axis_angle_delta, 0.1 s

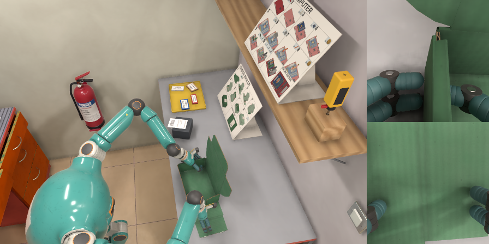R 602 -88 21, 18 0 -98, 13 -99 2, 90, tips 0 -54 146, 12 53 147, -12 54 146. L 644 241 18, 64 2 -77, 10 -99 5, 12, tips 0 17 128, 12 -12 130, -12 -12 130. Base. Camera 489 -702 1404, 5 68 -73, 99 -13 -5

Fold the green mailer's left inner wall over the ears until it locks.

right position: 0.2 0.0 -0.2; rotation: -0.73 0.64 0.26 0.2; gripper: 9.1; thumb: 0.0 0.0 0.0; index: 0.0 0.1 0.0; middle: 0.0 0.0 0.0
left position: 0.4 0.5 -1.9; rotation: 0.55 -0.75 0.37 1.8; gripper: 1.5; thumb: 0.0 0.1 0.0; index: 0.0 -0.1 0.0; middle: 0.0 -0.1 0.0
base: 0.0 0.0 0.0
